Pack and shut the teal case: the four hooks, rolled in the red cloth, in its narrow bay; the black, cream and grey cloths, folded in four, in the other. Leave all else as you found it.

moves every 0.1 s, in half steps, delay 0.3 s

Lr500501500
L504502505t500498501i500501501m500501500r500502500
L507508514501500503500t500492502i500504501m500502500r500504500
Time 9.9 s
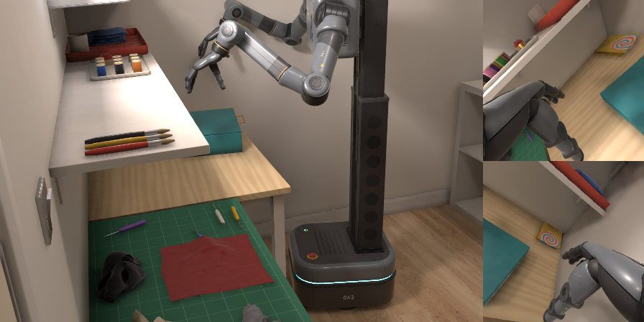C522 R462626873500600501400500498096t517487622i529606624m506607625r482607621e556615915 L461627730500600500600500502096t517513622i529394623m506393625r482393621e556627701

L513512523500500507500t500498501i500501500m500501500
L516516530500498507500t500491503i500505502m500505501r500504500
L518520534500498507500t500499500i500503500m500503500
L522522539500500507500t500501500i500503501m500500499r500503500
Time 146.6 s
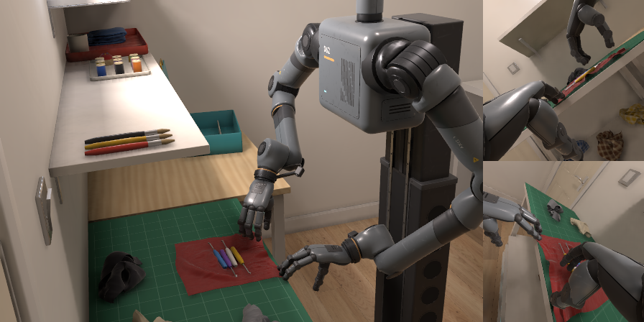C522 R502691581494599491459489409056t517513624i527584625m506586625r484585621e527620692 L527712549439579488577562515096t517511622i529395624m506395625r482395621e630633518

R496500473504472498500t500498500i500501500m500499500r500498500
R495500475504472498500
R496498478504476498500t500498500i500499500m500498500r500498500
R497498479504478498500i500499500 Li500501500
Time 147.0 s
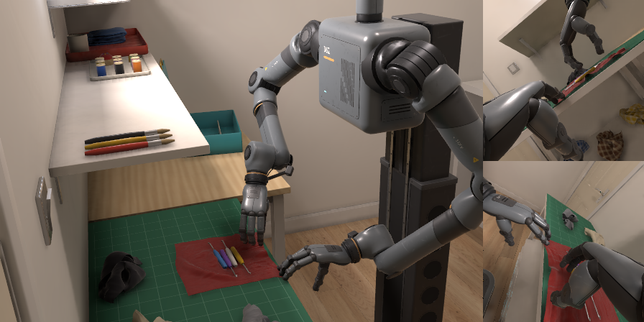C522 R501691575498600494482494402051t517514624i527581625m506583624r484582621e511615686 L527712549439579488577562515096t517511622i529395624m506395625r482395621e630633518

R498500482504482498500t500501500m500500501r500498500e457472467
R497500483501486498500t500506500i500497500m500499500
R498498489501490498500t500502500i500499500
Rt500499500 Li500499499
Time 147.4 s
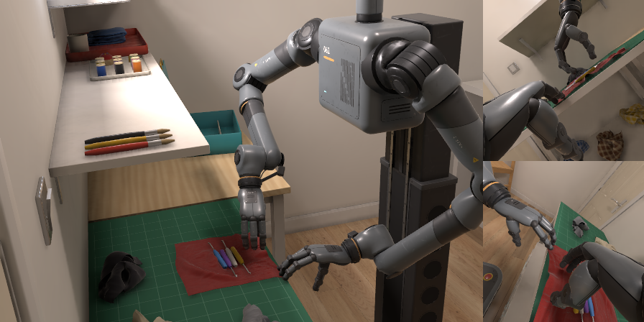C522 R501691570499600497501497400050t517513624i527580624m506580624r484581621e500610678 L527712549439579488577562515096t517511622i529396624m506395625r482395621e630633518

R500500500t500498500m500499500 Li500498499
hold
hold
R501506498500498500500
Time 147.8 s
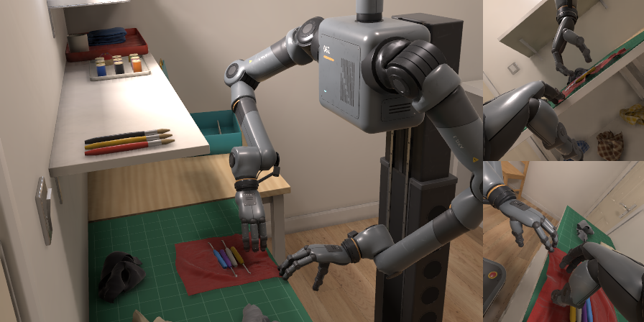C522 R501691567500600498509498400047t517516624i526579624m506580624r485579621e495606673 L527712549439578488577562515096t517511622i529397624m506395625r482395621e630633518

R504512498 Li500497499
R507518497498498499500
R511522498498498499500
R511522498500498500500 Li500498499m500502500
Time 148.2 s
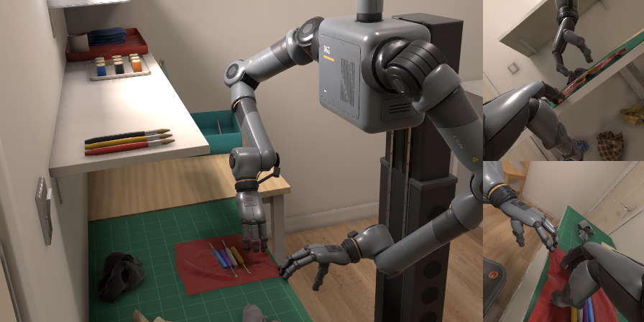C522 R501692567500600498510498400048t517515624i526579624m506579625r485579621e495607673 L527712549439578488577562515096t517511622i529397624m506395625r482395621e629633518

R508522498499496502500 Lm500502500
R507520497
R505516496
hold
